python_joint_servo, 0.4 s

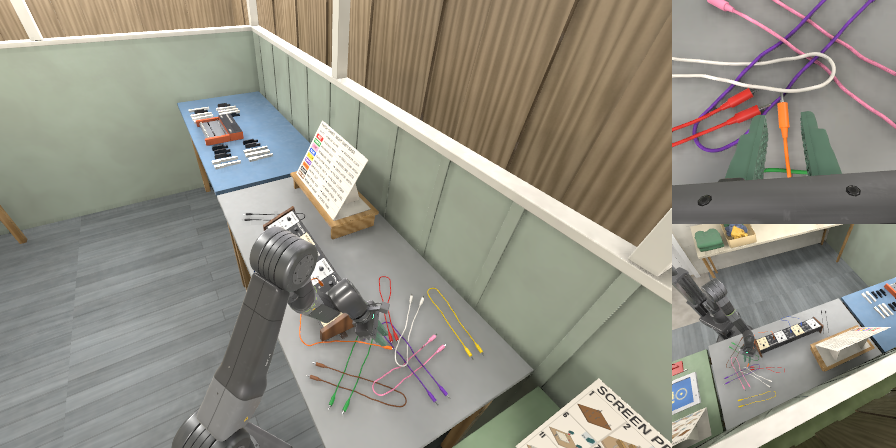R joints 11 44 104 -67 36 -55, 537 -240 61, 13 -57 -81, -98 -21 0, 26. Torso joints 461. Base. Camera -45 -315 1012, 70 30 -65, 41 -91 2
arm.servo_j([0.191, 0.770, 1.819, -1.172, 0.623, -0.965])
arm.gripper.move(0.026)
torso.move(0.461)
base.move(0.000, 0.000, 0.000)

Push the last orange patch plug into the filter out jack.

arm.servo_j([0.201, 0.795, 1.824, -1.217, 0.606, -0.922])
